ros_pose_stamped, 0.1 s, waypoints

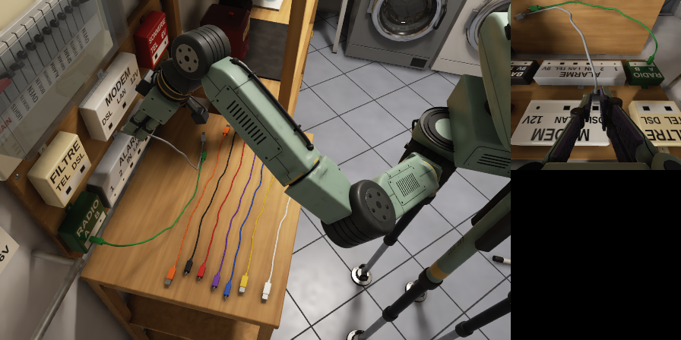R 851 171 321, 57 0 -82, 0 100 0, 14. Base. Camera 540 638 873, 9 -60 -79, -97 -22 6
pose: {position: {x: 0.8507, y: 0.1710, z: 0.3208}, orientation: {x: -0.001, y: 0.954, z: 0.000, w: 0.300}}
gripper: {position: 0.0138}
base: {forward: 0.0000, left: 0.0000, turn_left: 0.000}

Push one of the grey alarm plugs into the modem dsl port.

pose: {position: {x: 0.8600, y: 0.1714, z: 0.3198}, orientation: {x: -0.004, y: 0.954, z: -0.001, w: 0.299}}
gripper: {position: 0.0000}
base: {forward: 0.0004, left: -0.0001, turn_left: -0.001}
